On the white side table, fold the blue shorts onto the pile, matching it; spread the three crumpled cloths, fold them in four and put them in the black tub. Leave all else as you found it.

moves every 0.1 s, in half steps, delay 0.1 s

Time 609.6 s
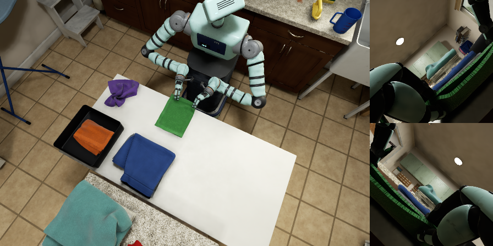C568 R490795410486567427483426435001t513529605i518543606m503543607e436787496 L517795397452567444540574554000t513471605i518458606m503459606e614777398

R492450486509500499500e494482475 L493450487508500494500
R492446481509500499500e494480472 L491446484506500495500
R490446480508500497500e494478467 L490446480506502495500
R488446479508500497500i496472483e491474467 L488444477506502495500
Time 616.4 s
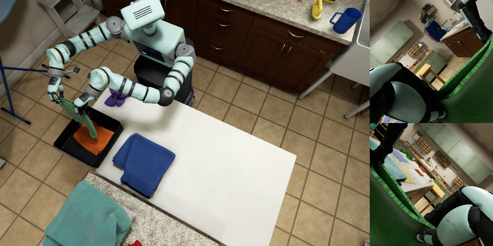C568 R358718361496591458479458412001t513529605i518543606m503542607e337734452 L385718348469590470557543570000t513471605i518458606m503459606e479721372

hold
hold
hold
hold
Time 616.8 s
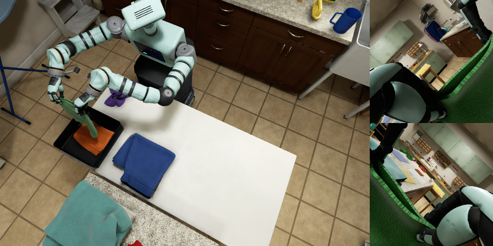C568 R357719361496591458479458412001t513529605i518543606m503542607e337734452 L384718348469590470558542570000t513471605i518458606m503459606e479721372

hold
hold
L501498502
hold
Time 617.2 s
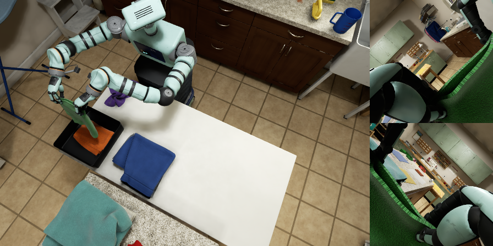C568 R357718361496591458479458412001t513529605i518543606m503542607e337734452 L384718348469590470557543570000t513471605i518458606m503459606e479721373

hold
hold
hold
hold
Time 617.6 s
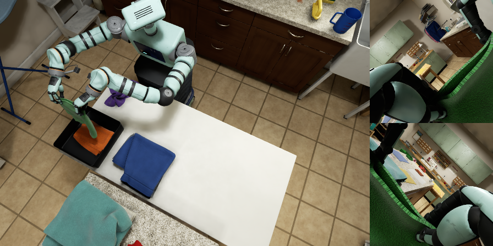C568 R357718361496591458479458412001t513529605i518543606m503542607e337734452 L384718348469590470557543570000t513471605i518458606m503459606e479721372

hold
hold
hold
hold
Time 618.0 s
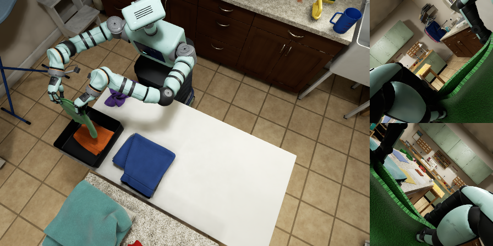C568 R357718361496591458479458412001t513529605i518543606m503542607e337734452 L384718348469590470557543570000t513471605i518458606m503459606e479721372

hold
hold
Ri496472483
hold
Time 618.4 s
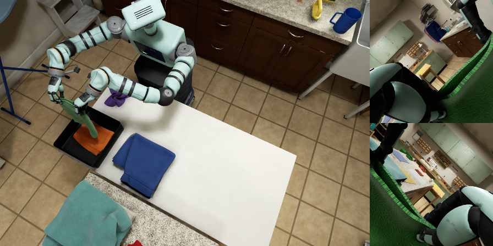C568 R357718361496591458479458412001t513529605i518543606m503542607e337734452 L384718348469590470557543570000t513471605i518458606m503459606e479721373

hold
hold
hold
hold
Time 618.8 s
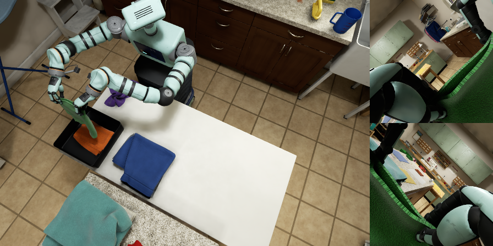C568 R357718361496591458479458412001t513529605i518543606m503542607e337734452 L384718348469590470557543570000t513471605i518458606m503459606e479721373

hold
hold
hold
hold
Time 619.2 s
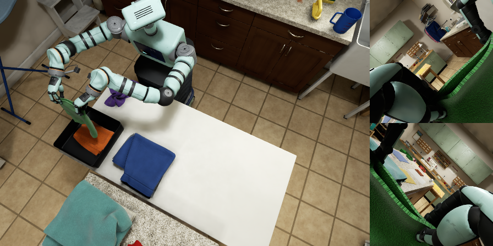C568 R357718361496591458479458412001t513529605i518543606m503542607e337734452 L384718348469590470557543570000t513471605i518458606m503459606e479721372

hold
hold
R504504502503500500500 L504504502503500498500
R506514501506498498500 L506512501508502494500
R507518503509498499500 L506518501510502493500
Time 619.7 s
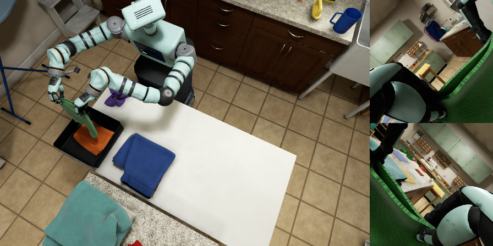C568 R357720361496591459479459411001t513529605i518543606m503542607e337734452 L384719348470591472558541571000t513471605i518458606m503459606e479721372

R507520503509498499500 L507522503510502490500
R507522503509498499500 L507524503512502489500
R507526503510498497500 L507524503515502489500
R507528503510498497500 L507526503515502489500
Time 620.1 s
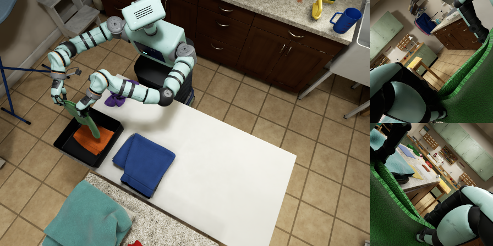C568 R358726361498594466480467408001t513529605i518543606m503542607e337735452 L385726348478596482562528573000t513471605i518458605m503459606e478722373

R507526503512496499500 L507526503513500488500
R507524503512496499500 L506524501512500489500
R507522503509498499500 L506522501510502490500
R507520503509498499500 L507520503510502493500
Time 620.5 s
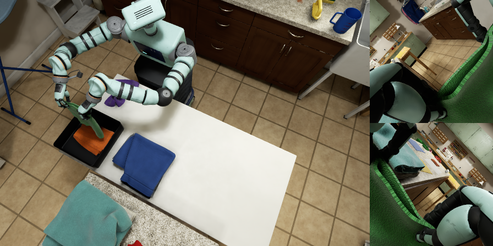C568 R359732362500596473482474405001t513529605i518543606m503542607e337737452 L386732348485598490564517575000t513470605i518458605m503460606e476723373

R507514503 L507516503510502493500
R504506502503500500500
R502500503502500499500
hold
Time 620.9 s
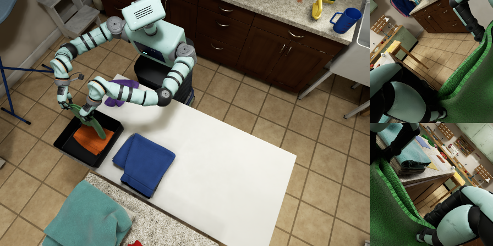C568 R360735362501597477483477404001t513529605i518543606m503542607e337737451 L387735349489599496566511574000t513470605i518458605m503460606e476724373

hold
hold
L503498500
hold
hold
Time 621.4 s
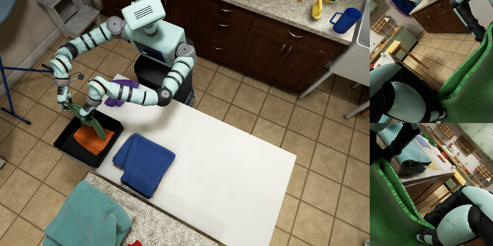C568 R360735362501597477482477404001t513529605i518543606m503542607e337737451 L387735348489599496566511574000t513470605i518458605m503460606e476724373

L504496502
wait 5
R500504497 L500504497498500501500
R497510492 L499514491497500502500
R496516488 L497520485497500502500
